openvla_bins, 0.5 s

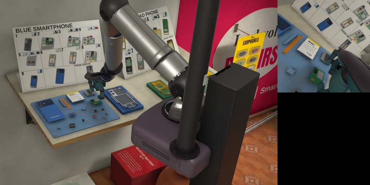R -193 13 1844, -8 84 53, -54 -49 69, 30, tips 16 16 107, 16 78 107, 6 44 75, -10 40 66, -22 39 59. Base. Camera 1042, 7 -85 -53

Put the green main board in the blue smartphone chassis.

127 133 132 128 128 128 79 128 128 128 128 128 128 128 128 128 128 128 128 128 128 128 128 128 128
